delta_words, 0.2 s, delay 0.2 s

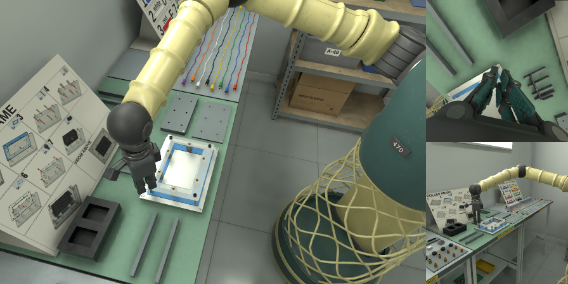R -138 640 370, 0 100 0, -50 0 87, 8. Base. Camera 1568, 5 77 63, 100 -6 0

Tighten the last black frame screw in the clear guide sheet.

R left 1 away 8 cw 41 close 8 B500500500
